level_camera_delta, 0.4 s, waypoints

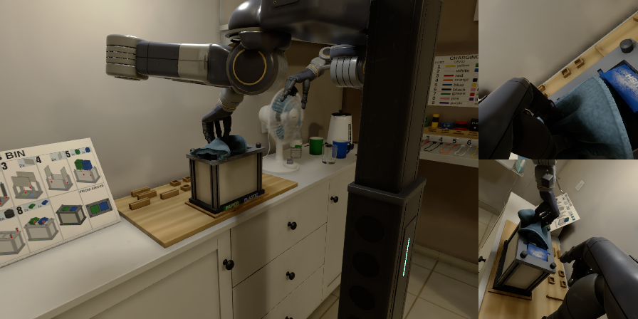R 208 94 1134, -28 95 -14, -85 -31 -43, 63, tips 15 -7 125, 15 100 125, 6 44 74, -10 40 66, -21 39 60. L -67 206 938, 0 100 1, 70 1 -71, 7, tips 15 -30 125, 21 -52 126, 4 -52 126, -13 -48 122, -28 -49 110. Base. Camera 449, -1 27 96, 100 2 0

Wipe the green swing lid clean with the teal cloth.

R500500500500500500499t500500500i500500500m500500500r500500500l500500499 L477504522499500499493t506453476i497528486m501514492r500501499l500499500 B500500500
